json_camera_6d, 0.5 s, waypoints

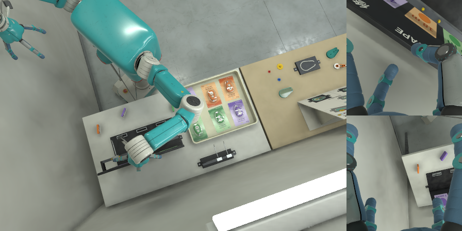R -560 -277 752, -1 15 99, 74 67 -9, 126, tips 0 -73 123, 72 0 123, 0 72 123, -72 0 123. L -145 179 801, -18 34 92, -9 -94 33, 28, tips 0 21 123, 90 0 114, 0 -21 123, -90 0 114. Base. Camera 1201, 0 -15 -99
{"right": {"position": [-0.560, -0.277, 0.752], "rotation": [0.674, -0.730, 0.112, 0.738, 0.668, -0.095], "gripper": 0.126, "thumb": [0.000, -0.073, 0.123], "index": [0.072, 0.000, 0.123], "middle": [0.000, 0.072, 0.123], "ring": [-0.072, 0.000, 0.123]}, "left": {"position": [-0.145, 0.179, 0.801], "rotation": [-0.979, 0.025, -0.203, -0.092, -0.939, 0.331], "gripper": 0.028, "thumb": [0.000, 0.021, 0.123], "index": [0.090, 0.000, 0.114], "middle": [0.000, -0.021, 0.123], "ring": [-0.090, 0.000, 0.114]}, "base": [0.000, 0.000, 0.000]}

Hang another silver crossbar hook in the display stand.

{"right": {"position": [-0.560, -0.277, 0.752], "rotation": [0.674, -0.730, 0.111, 0.738, 0.668, -0.094], "gripper": 0.126, "thumb": [0.000, -0.073, 0.123], "index": [0.072, 0.000, 0.123], "middle": [0.000, 0.072, 0.123], "ring": [-0.072, 0.000, 0.123]}, "left": {"position": [0.042, 0.216, 0.826], "rotation": [-0.966, 0.000, -0.259, -0.084, -0.946, 0.314], "gripper": 0.029, "thumb": [0.000, 0.021, 0.123], "index": [0.094, 0.000, 0.110], "middle": [0.000, -0.021, 0.123], "ring": [-0.094, 0.000, 0.110]}, "base": [0.000, 0.000, 0.000]}
